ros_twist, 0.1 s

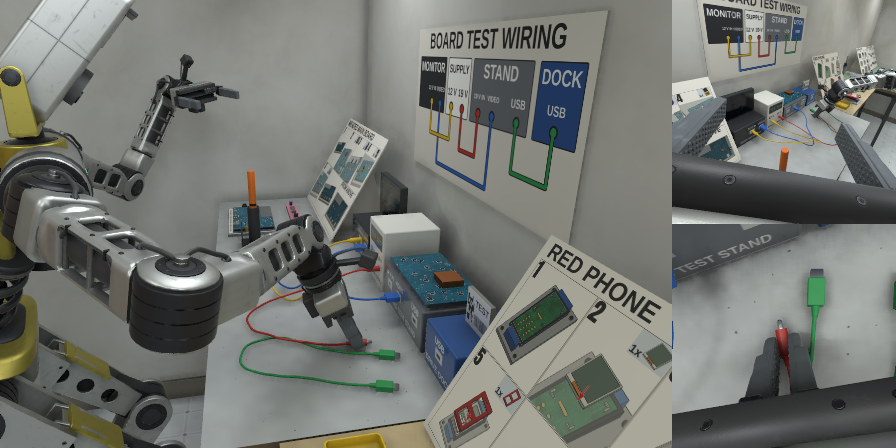R 464 -352 16, 39 -17 -90, -39 -92 0, 11. L 443 298 360, 34 -94 -7, -93 -33 -13, 110. Base. Camera 87 -961 480, 46 82 -34, 87 -49 0

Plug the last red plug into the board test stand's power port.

right_twist: {linear: {x: 0.005, y: 0.009, z: 0.130}, angular: {x: 0.00, y: 0.00, z: 0.00}}
right_gripper: {position: 0.000}
left_twist: {linear: {x: 0.000, y: 0.000, z: 0.000}, angular: {x: 0.00, y: 0.00, z: 0.00}}
left_gripper: {position: 0.110}
cmd_vel: {linear: {x: 0.000, y: 0.000}, angular: {z: 0.00}}
